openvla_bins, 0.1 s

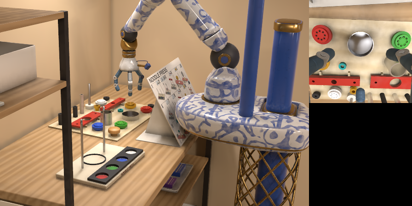R -113 -60 2034, -1 95 31, -79 18 -58, 95, tips 0 -56 147, 48 28 147, -48 28 147. Base. Camera 725, 3 -95 -31

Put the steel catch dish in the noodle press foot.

128 145 132 128 128 128 171 128 128 128 128 128 128 128 128 128 128 128 128
